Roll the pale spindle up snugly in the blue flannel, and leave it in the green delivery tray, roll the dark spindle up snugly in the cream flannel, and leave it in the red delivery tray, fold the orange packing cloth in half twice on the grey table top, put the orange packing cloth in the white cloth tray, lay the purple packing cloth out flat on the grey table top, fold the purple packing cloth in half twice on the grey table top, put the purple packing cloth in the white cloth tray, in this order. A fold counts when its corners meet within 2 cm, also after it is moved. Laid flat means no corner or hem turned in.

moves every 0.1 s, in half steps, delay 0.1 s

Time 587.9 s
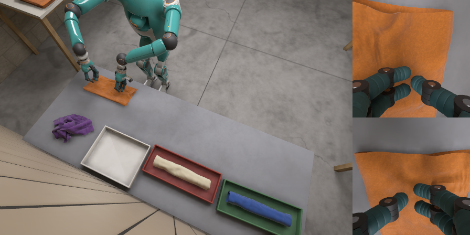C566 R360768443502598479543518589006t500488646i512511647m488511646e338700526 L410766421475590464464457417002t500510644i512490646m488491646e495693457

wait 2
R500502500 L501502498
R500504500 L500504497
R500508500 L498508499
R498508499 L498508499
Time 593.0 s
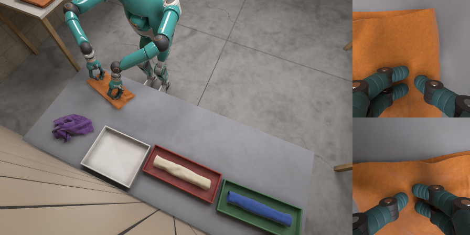C566 R365774452502598479577512563005t500488646i512509646m488511646e334703530 L402771410475590464428458444006t500512646i512489647m488490647e482698458

R514506511501518496500i500512504 L486500489495514496500m500499500
R514506511501516496500 L488498490497516495500
R514506511502516494500i500512504 L486498492495516493500
R516506513502518494500 L483498492495516493500
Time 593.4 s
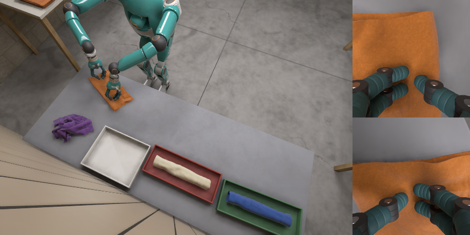C566 R368774454502598479584510553006t500488646i512511646m488511646e333703531 L399771408475590465421460454006t500512646i512489647m488489647e479699459

R517506511501518496500i500511504 L485498490495516493500
R515506510501516496500 L485500490495516493500
R517506508501516496500 L486500492497514495500
R515506507500516497500 L488502493495512496500
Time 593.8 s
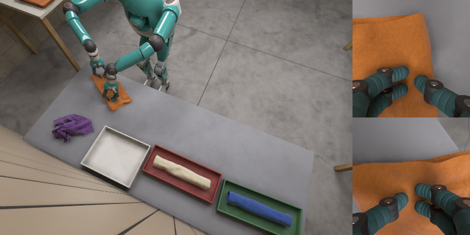C566 R371774456502598479591507541007t500488646i512512647m488511646e333703531 L396771406475590464414463465006t500512646i512489647m488489647e475700460

R513504506500512497500i500509503 L489502494495510496500
R509504505501508498500 L491502495497508497500
R506506502501504498500i500508503 L493502497
R504506501i500506502 L497502497500502500500
